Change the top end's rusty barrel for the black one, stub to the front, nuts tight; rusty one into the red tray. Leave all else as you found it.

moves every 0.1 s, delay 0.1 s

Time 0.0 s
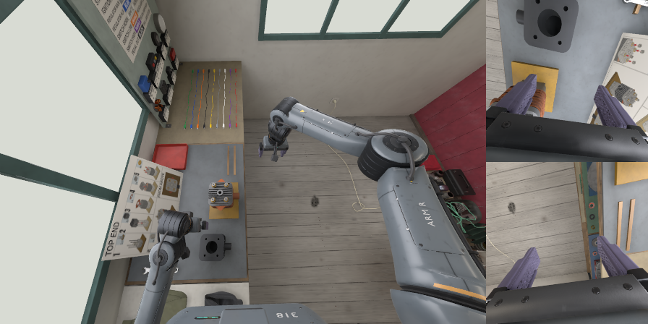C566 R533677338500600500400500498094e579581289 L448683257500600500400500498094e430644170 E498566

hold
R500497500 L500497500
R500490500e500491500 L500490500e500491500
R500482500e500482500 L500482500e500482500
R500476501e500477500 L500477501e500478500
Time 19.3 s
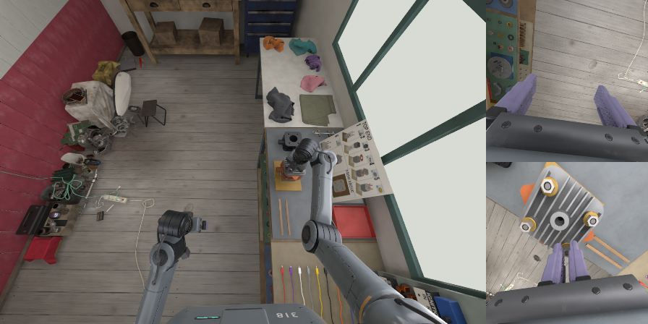C568 R564697323501600500577500436012e562642243 L450682253500600500400500497094e432644166 E498566

R500502500500494500500
hold
hold
R500499500
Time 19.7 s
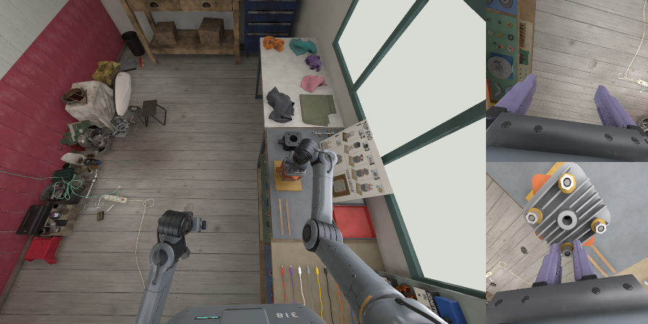C568 R564698323500600500586500449022e562641244 L450682253500600500400500497094e432644166 E498566

hold
hold
hold
R500500500500522500500
R500500500500546500500
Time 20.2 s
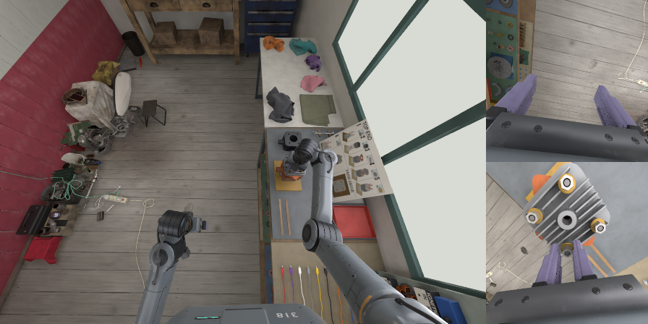C568 R564698323500600500586500449022e562641244 L450682253500600500400500497094e432644166 E498566

R500501499500554500500
R500501499500554500500
R500500500500554500500
R499500500500554499500
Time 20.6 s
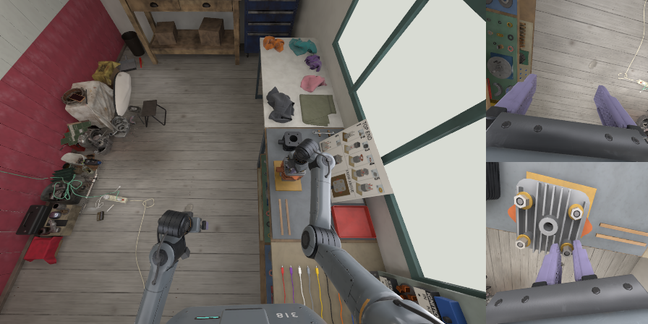C568 R564698323500600500527500404022e561644239 L450682253500600500400500497094e432644166 E498566

R500500500500554499500
R501500500501554500500
R500500501501554500500
R500500500500554500500
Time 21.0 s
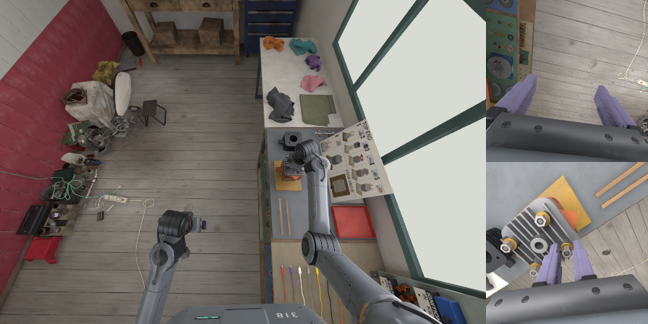C568 R564698323500600500448500415022e562646234 L450682253500600500400500497094e432644166 E498566

R500500500500554500500
R500500500500555500500
R500500500500554500500
R500500500500554500500
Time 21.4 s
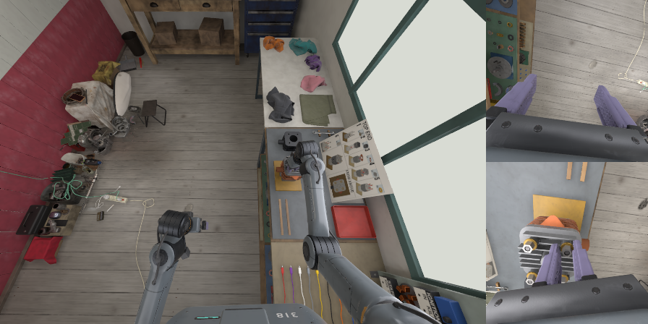C568 R564698323500600500402500482022e562646233 L450682253500600500400500497094e432644166 E498566

R500500500500554500500
R500500500500554499500
R500500500500554499500
R500500500500554500500
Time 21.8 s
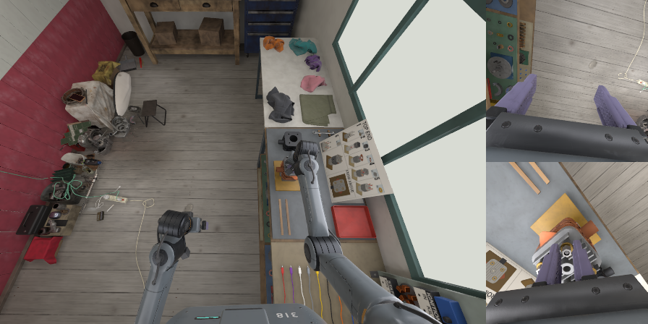C568 R564698323500600500420500560022e564646233 L450682253500600500400500497094e432644166 E498566

R500500500500554501500
R500500500500554500500
R500500500500554500500
R500500500500554500500
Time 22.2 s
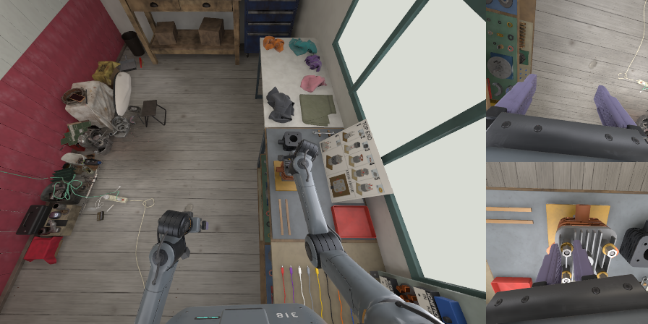C568 R564698323500600500490500600022e564645235 L450682253500600500400500497094e432644166 E498566

R500500501500554500500
R500500500500554500500
R500500500500554500500
R500500500499554500500
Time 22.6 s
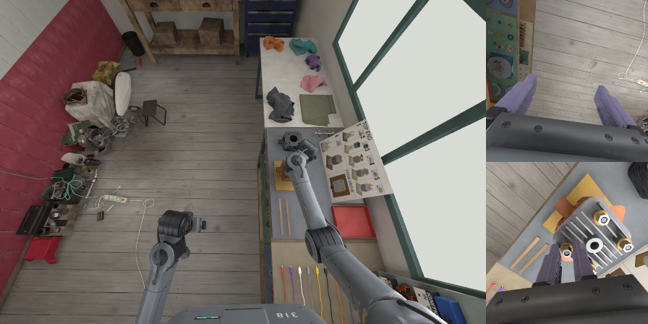C568 R564698323500600501567500574022e564643239 L450682253500600500400500497094e432644166 E498566

R500500500499554500500e500496508
R500500500500554499500e501499501
R501500499500555500500e501499501
R500500500500551500478e500499503
